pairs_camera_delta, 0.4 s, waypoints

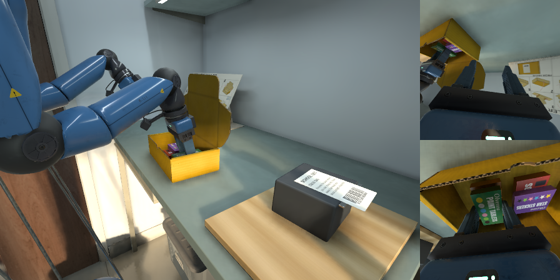R -70 43 632, 20 87 45, -50 -30 81, 51. L -240 -142 809, 66 72 20, 9 -34 94, 60. Base. Camera 298, 1 -94 -34

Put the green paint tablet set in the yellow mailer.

R: position x=+0 y=+3 z=+1 grip=+13 | L: position x=+0 y=+0 z=+1 rotation rx=+0.1 ry=-0.6 rz=+0.1 | base forward=+0 left=+0 turn_left=+0.0
